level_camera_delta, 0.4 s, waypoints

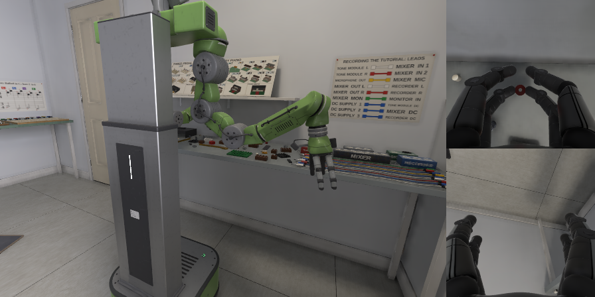R 348 266 670, 18 98 -9, 23 5 97, 126, tips 18 -74 147, 18 74 147, -18 74 147, -18 -74 147. L -57 242 1634, 31 72 62, 90 0 -45, 13, tips 18 14 147, 18 -14 146, -18 -15 147, -18 15 147. Base. Camera 1107, 1 24 97, 100 -2 0

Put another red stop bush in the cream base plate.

R500500500i500500500m500500500r500500500 L499458499510500495501t500500500i500500500m500503499r500497499 B500500500
